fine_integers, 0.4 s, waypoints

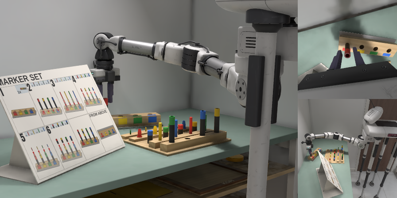R 903 52 108, -1 0 -100, -1 -100 0, 34. Base. Camera -597 1136 429, 74 -65 -17, -66 -76 1
90319,5173,10805,-31382,133,230,3413,0,0,0

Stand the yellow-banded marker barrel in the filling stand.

88357,4330,15167,-31376,129,214,3413,4,-6,0
